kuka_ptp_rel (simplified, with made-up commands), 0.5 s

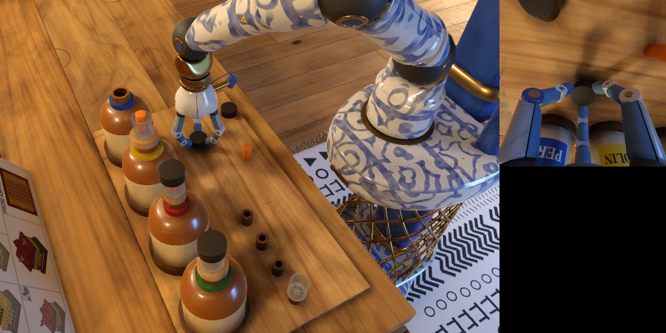R joints -17 47 -57 111 -127 -52 43, 468 -190 39, 0 0 -100, 35 94 0, 34, tips 0 -24 146, 22 12 146, -22 13 146. Torso joints 523. Base. Camera 718 446 744, -34 -55 -76, -88 47 5

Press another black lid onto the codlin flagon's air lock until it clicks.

PTP_REL {A1 -7.42, A2 -8.75, A3 -10.56, A4 -4.10, A5 -10.25, A6 -10.29, A7 7.35}
GRIP(19.1)
